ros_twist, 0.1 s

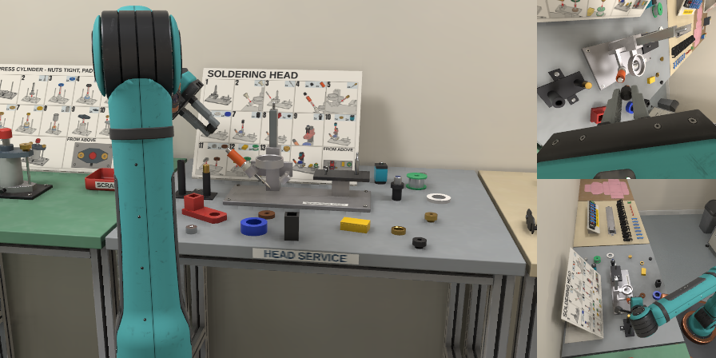R 583 270 171, 27 -68 -68, 22 -64 74, 18. Camera -568 -568 468, 82 49 -28, 51 -86 0

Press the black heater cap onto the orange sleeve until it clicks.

twist: {linear: {x: 0.018, y: -0.035, z: -0.043}, angular: {x: 0.00, y: 0.03, z: 0.03}}
gripper: {position: 0.000}
